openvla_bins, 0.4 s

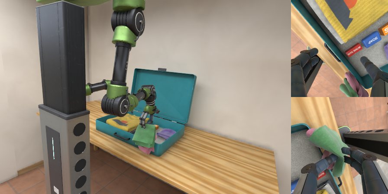R -3 191 1078, -29 95 -12, -65 -29 -70, 5, tips 0 -10 142, 12 12 145, -12 12 145. L -163 115 1283, -6 97 23, 97 0 23, 99, tips 0 59 146, 12 -57 146, -12 -57 146. Base. Camera 636, 6 -97 -23

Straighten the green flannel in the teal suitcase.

145 138 157 126 127 129 0 128 128 128 128 128 128 128 128 128 128 128 128 128 128 128 202 128 128 128 128 128 128 128 128 128 128 128 128
